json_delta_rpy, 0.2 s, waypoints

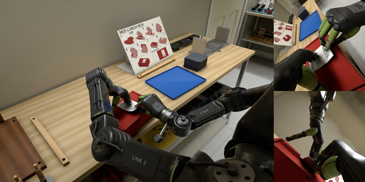R 544 -31 908, 86 -5 -51, 51 17 84, 0, tips 15 33 123, 21 47 125, 3 46 125, -12 47 122, -28 49 110. L 596 28 893, -1 7 -100, -14 99 7, 96, tips 15 12 123, 21 -105 124, 4 -106 125, -12 -107 122, -27 -102 103. Base. Camera 28 436 1482, 61 -54 -58, -68 -73 -3

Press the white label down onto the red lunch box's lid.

{"right": {"position": {"x": 0.1, "y": -0.2, "z": -0.1}, "thumb": {"thumb_x": 0.5, "thumb_y": 2.7, "thumb_z": -0.6}, "index": {"index_x": -0.3, "index_y": -1.9, "index_z": 0.0}, "middle": {"middle_x": 1.0, "middle_y": -1.0, "middle_z": 0.0}, "ring": {"ring_x": 0.0, "ring_y": -0.4, "ring_z": 0.0}, "little": {"little_x": 0.0, "little_y": -0.1, "little_z": 0.0}}, "left": {"position": {"x": -0.3, "y": 0.7, "z": -9.9}, "rotation": {"roll": 0.3, "pitch": 0.2, "yaw": 0.0}, "thumb": {"thumb_x": 0.2, "thumb_y": 0.6, "thumb_z": 0.7}, "index": {"index_x": -0.7, "index_y": -0.5, "index_z": 0.2}, "middle": {"middle_x": 0.7, "middle_y": -0.7, "middle_z": -0.4}, "little": {"little_x": -0.8, "little_y": -3.0, "little_z": -1.9}}, "base": {"forward": 0.0, "left": 0.1, "turn_left": 0.0}}
